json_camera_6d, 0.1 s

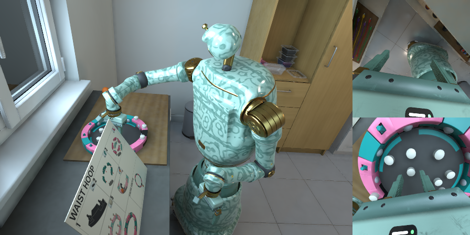R -302 83 1097, -9 84 54, -94 -25 23, 44. L 132 400 955, -8 83 55, -45 -52 73, 110. Base. Camera 1533, 8 -83 -54
{"right": {"position": [-0.302, 0.083, 1.097], "rotation": [-0.332, 0.488, -0.807, -0.939, -0.252, 0.234], "gripper": 0.044}, "left": {"position": [0.132, 0.400, 0.955], "rotation": [-0.891, 0.185, -0.414, -0.446, -0.521, 0.728], "gripper": 0.110}, "base": [0.000, 0.000, 0.000]}

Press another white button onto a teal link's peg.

{"right": {"position": [-0.304, 0.098, 1.106], "rotation": [-0.331, 0.488, -0.808, -0.939, -0.252, 0.234], "gripper": 0.044}, "left": {"position": [0.132, 0.400, 0.955], "rotation": [-0.891, 0.185, -0.414, -0.446, -0.521, 0.728], "gripper": 0.110}, "base": [0.000, 0.000, 0.000]}
